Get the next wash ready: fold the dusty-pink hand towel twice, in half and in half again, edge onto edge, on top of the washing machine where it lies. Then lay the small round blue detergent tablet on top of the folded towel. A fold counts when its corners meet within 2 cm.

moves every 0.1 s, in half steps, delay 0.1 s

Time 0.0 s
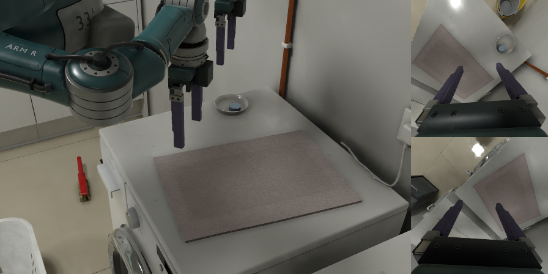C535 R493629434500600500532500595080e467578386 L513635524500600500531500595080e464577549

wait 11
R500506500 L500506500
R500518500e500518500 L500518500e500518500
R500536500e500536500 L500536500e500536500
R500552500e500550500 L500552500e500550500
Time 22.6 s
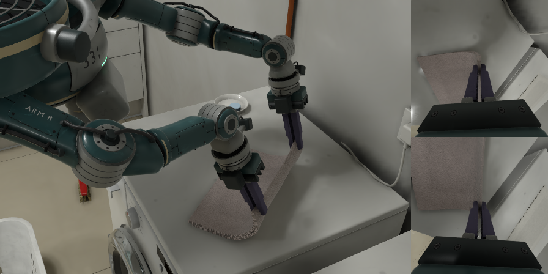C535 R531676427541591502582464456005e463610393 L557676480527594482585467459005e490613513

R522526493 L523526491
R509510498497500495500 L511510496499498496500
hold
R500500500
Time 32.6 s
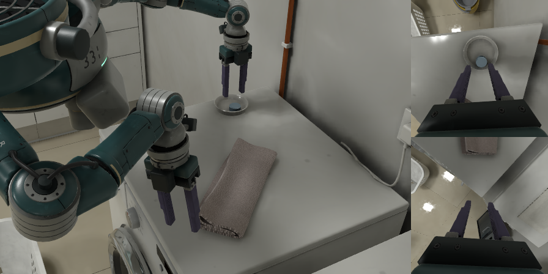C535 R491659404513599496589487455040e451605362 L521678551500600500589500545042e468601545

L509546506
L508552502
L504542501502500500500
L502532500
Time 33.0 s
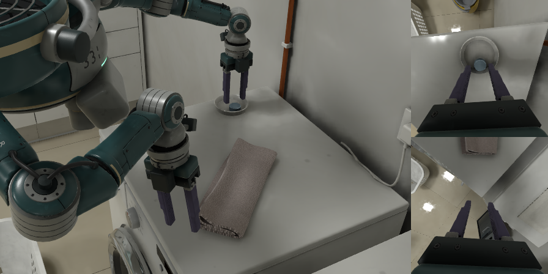C535 R491659404513599496589487455040e451605362 L522686552500600500589500545042e472607540

L500524500
L500512500
hold
hold
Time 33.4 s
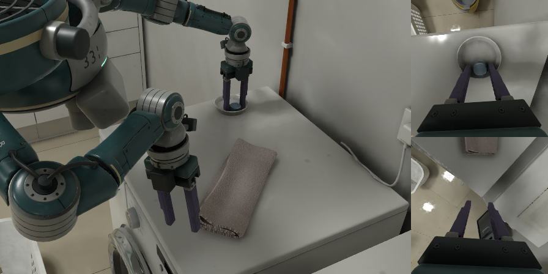C535 R491659404513599496589487455040e451605362 L522689552500600500589500545042e472609538

hold
L500500500500500500488
hold
hold
hold
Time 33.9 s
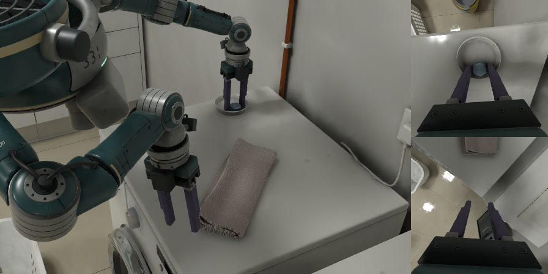C535 R491659404513599496589487455040e451605362 L522689552500600500589500545034e472609538

hold
hold
L500500500500500500495
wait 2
L500486500
L500470500
L499450494
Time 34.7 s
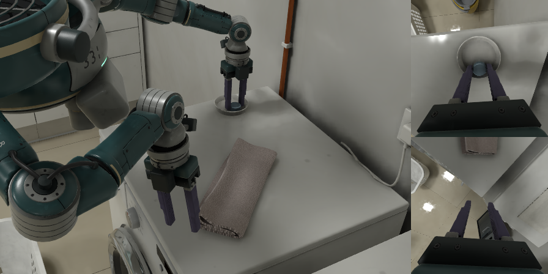C535 R491659404513599496589487455040e451605362 L522687552500600501589500545033e472607540

L499442479500496500500
L500448447500490500500
L497464417498484500500
L496476396498482500500
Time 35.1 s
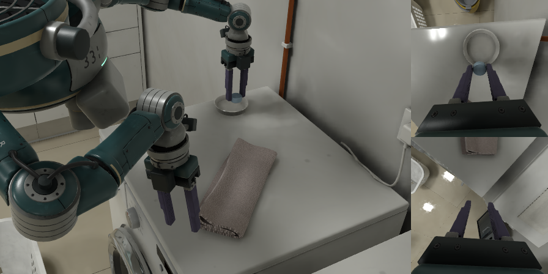C535 R491659404513599496589487455040e451605362 L522677543500600501587499550033e469602544

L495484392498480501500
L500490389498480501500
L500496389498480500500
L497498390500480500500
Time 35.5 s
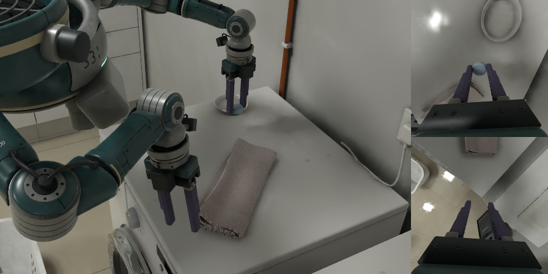C535 R491659404513599496589487455040e451605362 L522675522500600501579500561033e471605541

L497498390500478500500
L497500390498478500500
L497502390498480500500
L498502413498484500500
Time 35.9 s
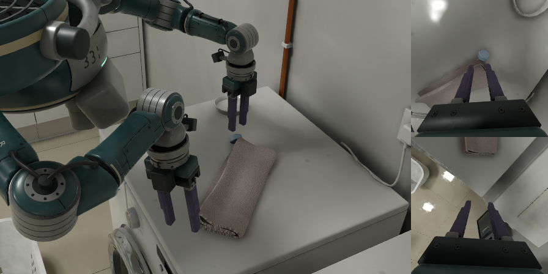C535 R491659404513599496589487455040e451605362 L521675500500600501570499572028e476613532

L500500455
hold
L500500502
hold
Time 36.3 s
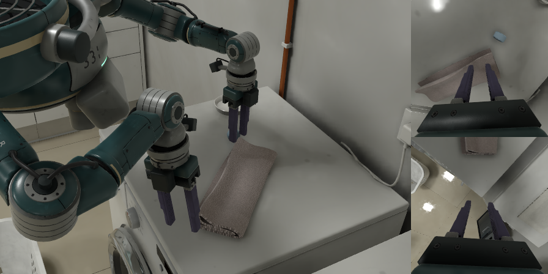C535 R491659404513599496589487455040e451605362 L521675494500600500567500574028e478615529

L501500504506504501524
L501504515519516507500
L503506523532528512500
L502508527538534515500
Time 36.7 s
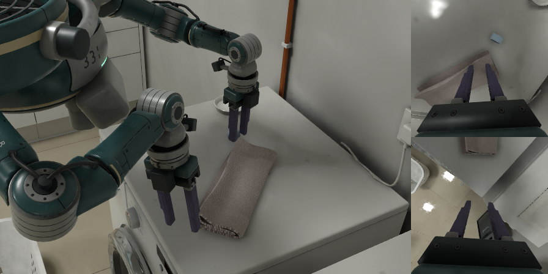C535 R491659404513599496589487455040e451605362 L521675497497599511574495567032e480616526

L501508529539534517500
L501508531539532519500
L501508531538530521500
L501508529537530525500
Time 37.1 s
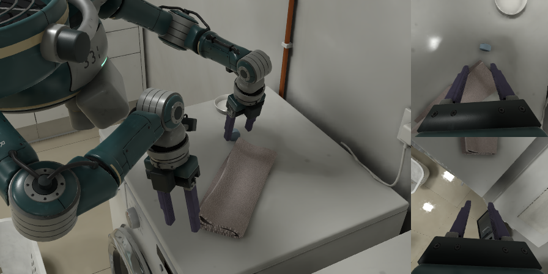C535 R491659404513599496589487455040e451605362 L521677503490592538588490547052e486616516

L501508529537530527500
L501508529534528529500
L502506527529524523500
L503502515517514514500
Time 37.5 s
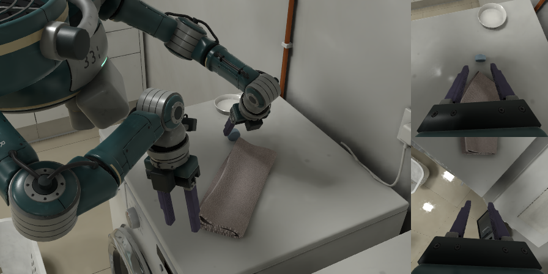C535 R491659404513599496589487455040e451605362 L522679508483578561596499528052e490616505

L501500506
hold
hold
L497522514
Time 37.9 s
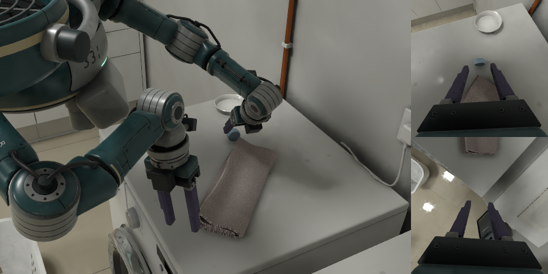C535 R491659404513599496589487455040e451605362 L522679509483576563597500526052e490616504

L494542527
L490548533
L492538527
L495528521
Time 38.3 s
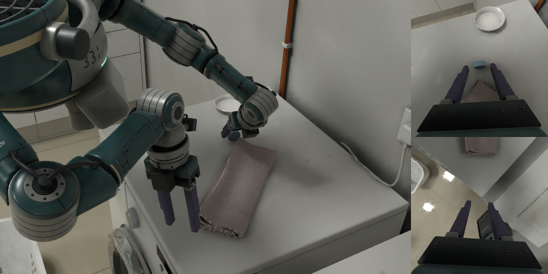C535 R491659404513599496589487455040e451605362 L520686514483576563597500526052e488619504

L496520516
L498512508
hold
hold
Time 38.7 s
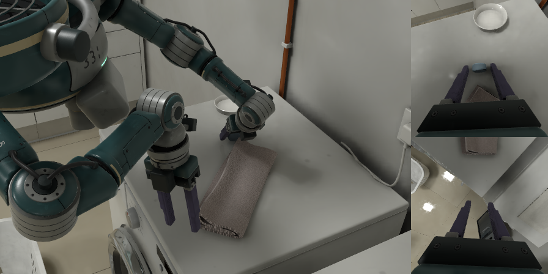C535 R491659404513599496589487455040e451605362 L520689516483576563597500526052e487619505

hold
L500500500502500500477
hold
hold
hold
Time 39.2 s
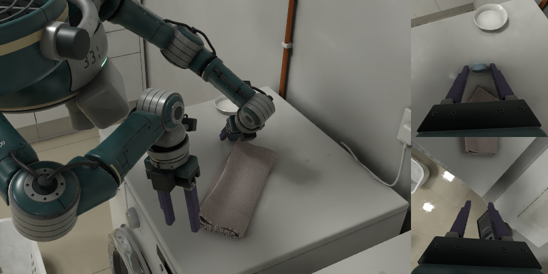C535 R491659404513599496589487455040e451605362 L520689516483575564597500526042e488619504

hold
hold
hold
L500500500498500500494
hold
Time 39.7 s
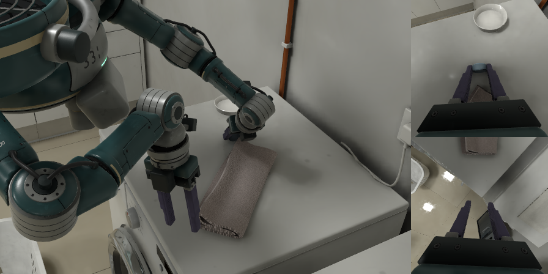C535 R491659404513599496589487455040e451605362 L520689516483575563597500526033e488619504

hold
L500500500
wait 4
L500486500497500497500
L500468498489500495500
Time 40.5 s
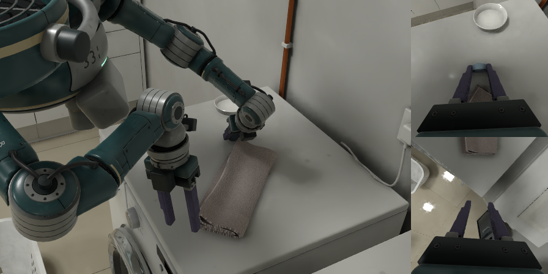C535 R491659404513599496589487455040e451605362 L520689516483576563597500526033e487619506

L499450494477498493500
L499440485468496488500
L502446467459494484500
L501458451453490481500
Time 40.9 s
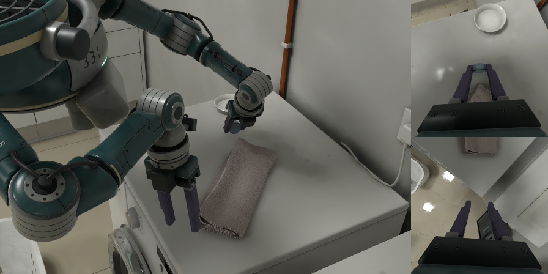C535 R492659404513599496589487455040e451605362 L520679514488586549596498527033e485614521

L503472437449486480500
L502480431449484480500
L504488429449484480500
L505492427447484479500
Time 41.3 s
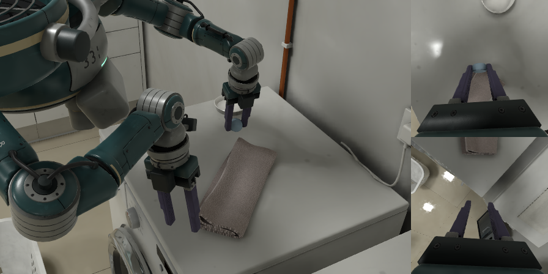C535 R491659404513599496589487455040e451605362 L520674504497598522593495536033e481612528

L504496429448484477500
L503500429448484475500
L503504429451484474500e458492537
L505506427451484472500
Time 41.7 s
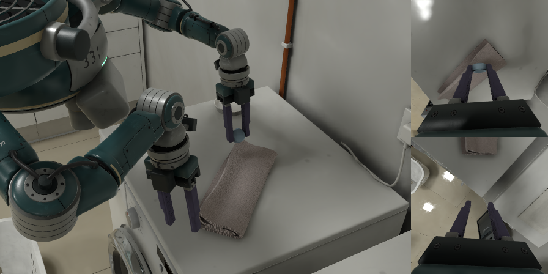C535 R491659404513599496589487455040e451605362 L521673488514598483587496549033e472611537

L505508427452484470500
L505512427452484470500
L503520429452486470500
L503530435455488473500
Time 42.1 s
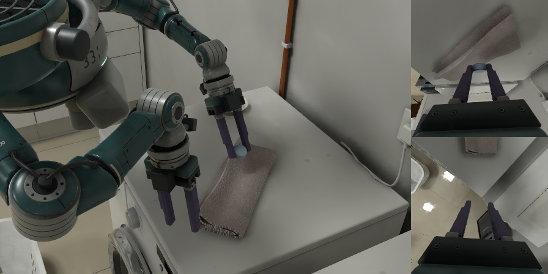C535 R491659404513599496589487455040e451605362 L522675474535583457580497560033e463615540

L500540455468492480500
L501544478484494488500
L502540492495498495500
L500530498
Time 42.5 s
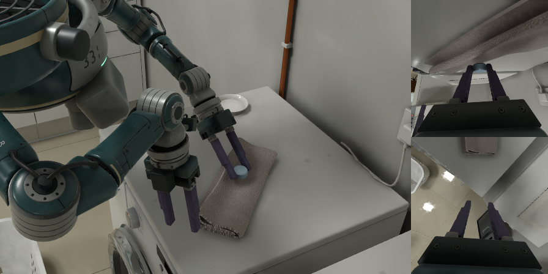C535 R491659404513599496589487455040e451605362 L522683466547569444577499564033e458622536

L502516500
hold
L500502500
hold
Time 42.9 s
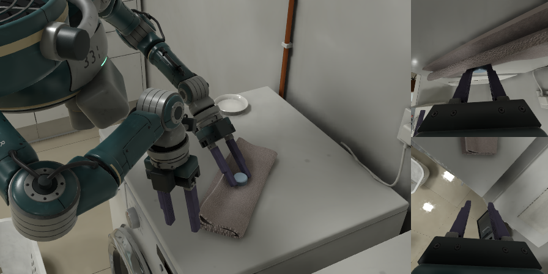C535 R491659404513599496589487455040e451605362 L522686466547568444577499564033e458623536

hold
L500502500500500500517
hold
hold
L500500500
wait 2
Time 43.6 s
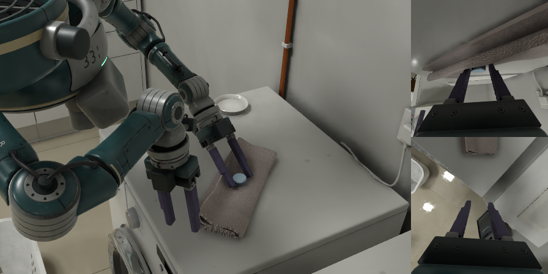C535 R492659404513599496589487455040e451605362 L522686466547568444577499564050e458623536

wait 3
L500498500
L500490500
L498480501
L497466503
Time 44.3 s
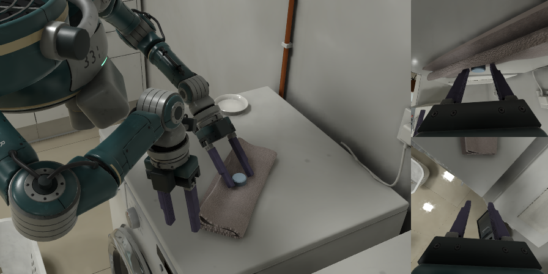C535 R491659404513599496589487455040e451605362 L522685466547568444577499564050e458622536

L497452505
L493440519503500505500
L490432541510500511500
L486434560519500517500
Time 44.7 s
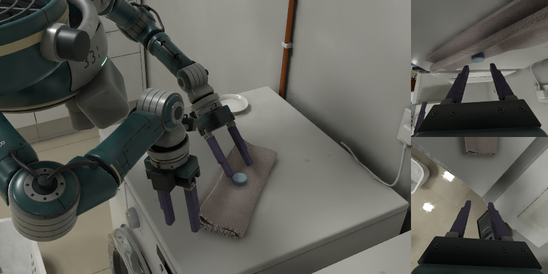C535 R491659404513599496589487455040e451605362 L521675469546570445577500564050e459614542

L482444574524500520500
L483454582527500523500
L484462587527500525500
L485466581525500524500
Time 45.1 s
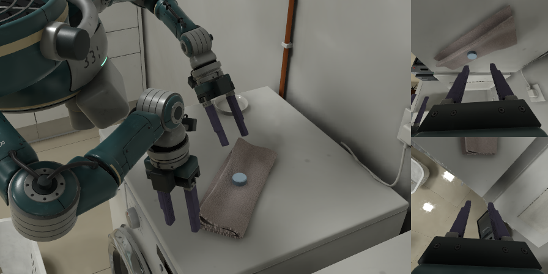C535 R491659404513599496589487455040e451605362 L518664484535584458577499564050e464592549

L485470572524500522500
L489478553519500515500
L493488529510500509500
hold
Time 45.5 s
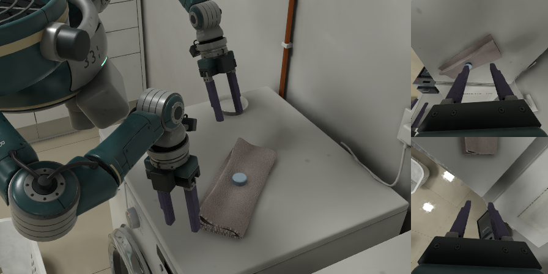C535 R492659404513599496589487455040e451605362 L516659495525592470577500564050e466579549

hold
hold
hold
hold
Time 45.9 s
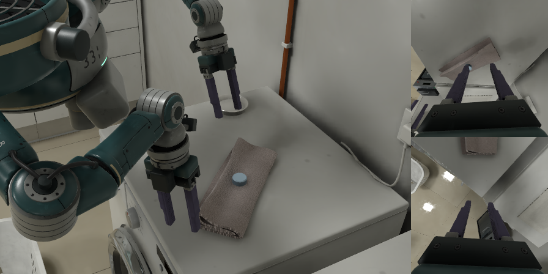C535 R491659404513599496589487455040e451605362 L515659497524593471577500564050e466578549

hold
hold
hold
hold
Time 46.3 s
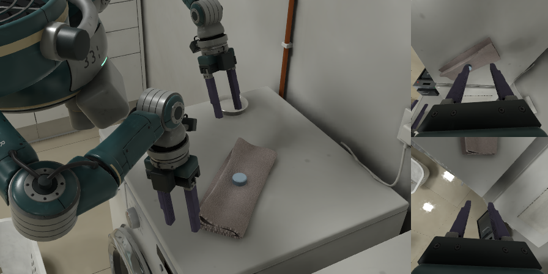C535 R491659404513599496589487455040e451605362 L515659497524593471577500564050e466578549

hold
hold
hold
hold
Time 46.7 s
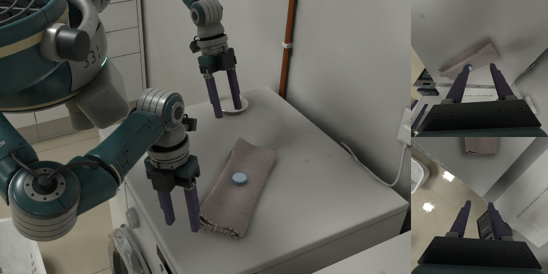C535 R491659404513599496589487455040e451605362 L515659497524593471577500564050e466578549

done
